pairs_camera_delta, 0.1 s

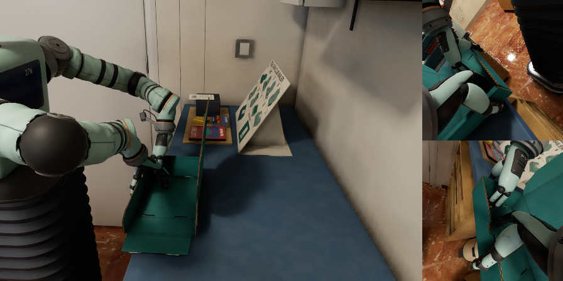R -175 134 889, -13 93 34, 75 -13 65, 81, tips 13 -8 103, 18 89 104, 4 90 105. L -157 84 994, -1 79 62, 6 -61 79, 27, tips 13 -24 104, 17 -63 105, 4 -64 105. Base. Camera 1382, 2 -91 -42

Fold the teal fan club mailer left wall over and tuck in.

R: position x=+0 y=+11 z=+1 rotation rx=-1.7 ry=-0.3 rz=+2.3 thumb thumb_x=+0 thumb_y=+2 thumb_z=+1 index index_x=+0 index_y=+0 index_z=+0 middle middle_x=-4 middle_y=-4 middle_z=+2 | L: position x=+1 y=+1 z=+4 rotation rx=-2.1 ry=-0.2 rz=+0.4 grip=-16 thumb thumb_x=+0 thumb_y=-1 thumb_z=+0 index index_x=+0 index_y=+5 index_z=+0 middle middle_x=+0 middle_y=+4 middle_z=+0 | base forward=+0 left=+0 turn_left=+0.0
